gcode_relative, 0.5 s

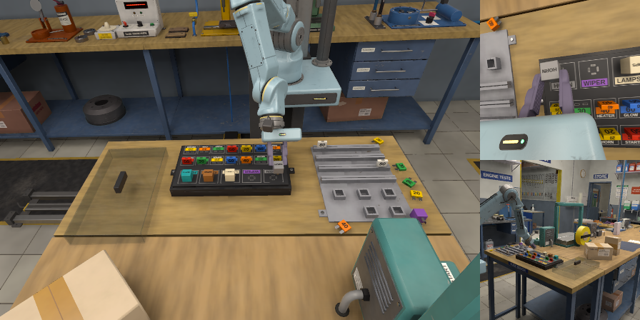R 620 -92 949, 69 0 -73, 4 -100 3, 25. Base. Camera 1219 -158 1485, -75 -3 -66, 0 100 -5

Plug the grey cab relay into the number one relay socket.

G91 G1 X-2.8 Y-8.8 Z-13.9 A1.6 B-10.2 C-3.3 S15.5
